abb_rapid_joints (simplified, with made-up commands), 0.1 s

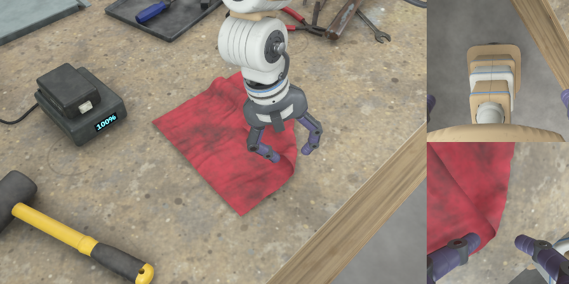R joints 95 -3 125 54 75 34 48, 422 -365 53, -26 4 -97, -96 13 26, 35, tips 0 -26 145, 0 25 146. L joints 159 -18 -120 84 -28 68 -55, 280 -46 357, 0 0 -100, 0 -100 0, 126, tips 0 75 146, 0 -74 147. Torso joints 579. Camera 587 44 594, -6 -65 -76, -98 18 -7
T_ROB_R: MoveAbsJ [94.6,-2.9,125.2,54.2,74.8,33.8,48.1], v10, fine, tool0;
T_ROB_R: g_MoveTo 35.3;
T_ROB_R: Set_thumb [0.0,-26.4,145.5];
T_ROB_R: Set_index [0.0,25.4,146.4];
T_ROB_L: MoveAbsJ [159.1,-17.7,-119.9,83.8,-28.1,68.1,-55.2], v10, fine, tool0;
T_ROB_L: g_MoveTo 126.1;
T_ROB_L: Set_thumb [0.0,74.6,146.0];
T_ROB_L: Set_index [0.0,-74.1,146.5];
Set_torso [579.3];

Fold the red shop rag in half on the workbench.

T_ROB_R: MoveAbsJ [94.0,-2.6,125.5,53.5,74.3,33.8,48.2], v30, fine, tool0;
T_ROB_R: g_MoveTo 35.4;
T_ROB_R: Set_thumb [0.0,-26.7,145.5];
T_ROB_R: Set_index [0.0,25.8,146.5];
